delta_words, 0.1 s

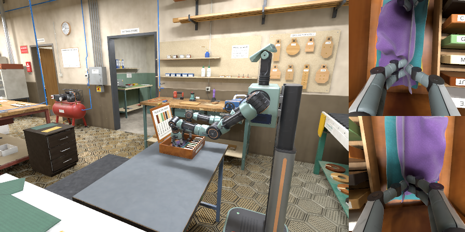R 96 620 1588, -15 98 -12, -90 -9 43, 0, tips 0 -7 143, 12 6 145, -12 6 145. L 25 605 1445, 11 93 34, 90 5 -43, 0, tips 0 5 144, 12 -7 146, -12 -6 146. Base. Camera 1458, 0 24 97, 100 0 0

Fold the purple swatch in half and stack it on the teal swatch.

R left 1 up 4 away 1 tipaway 1t500506497i500493497m500494498 L up 1 tipleft 1t500491496i500508496m500508497 B500500500
